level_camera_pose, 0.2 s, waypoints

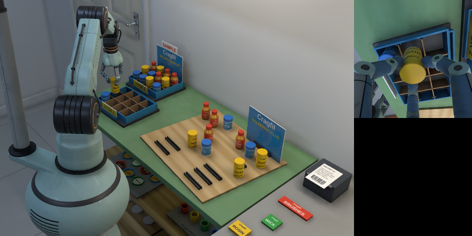R -291 946 1743, 1 100 1, 100 0 -5, 33, tips 0 -25 146, 21 12 146, -21 12 146. Base. Camera 1064, 0 55 83, 100 0 0
R427736686501600501600500495033t500500500i500500500m500500500 B500500500

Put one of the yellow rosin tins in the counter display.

R427736686500600501600500495018t500509496i489493495m511493495
